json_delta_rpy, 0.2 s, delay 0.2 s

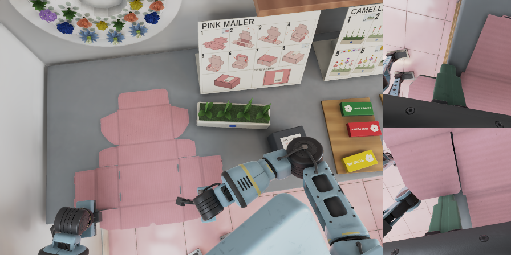R 340 -47 14, 0 -1 -100, 95 -31 0, 0. L 467 324 16, 0 1 -100, 95 -32 0, 0. Base. Camera 369 -1 1015, 24 -12 -96, -43 -90 0

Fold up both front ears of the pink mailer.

{"right": {"position": {"x": 4.2, "y": 14.4, "z": 18.7}}, "left": {"position": {"x": -5.1, "y": -14.9, "z": 19.5}}}
